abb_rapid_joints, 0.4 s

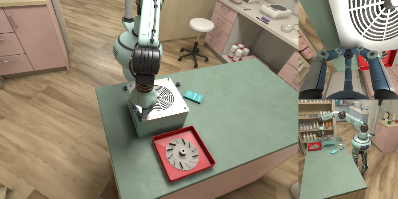R joints 112 59 53 4 70 -70, -253 -626 1006, 0 0 -100, 73 -68 0, 19, tips 0 -16 145, 15 9 146, -16 10 146. Torso joints 318. Base. Camera -414 -1019 1560, 29 61 -74, 93 -35 7
MoveAbsJ [111.8,58.5,52.9,4.1,70.3,-70.4], vmax, fine, tool0;
g_MoveTo 18.9;
Set_thumb [0.0,-16.3,145.4];
Set_index [14.6,8.7,145.6];
Set_middle [-16.4,9.8,145.6];
Set_torso [318.0];
Set_base [0.0,0.0,0.0];

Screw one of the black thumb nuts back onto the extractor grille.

MoveAbsJ [111.6,58.4,53.2,4.0,70.1,-18.7], vmax, fine, tool0;
g_MoveTo 4.3;
Set_thumb [0.0,-6.2,140.6];
Set_index [0.4,2.7,138.5];
Set_middle [-1.0,1.1,137.3];
Set_base [0.2,-0.1,0.0];
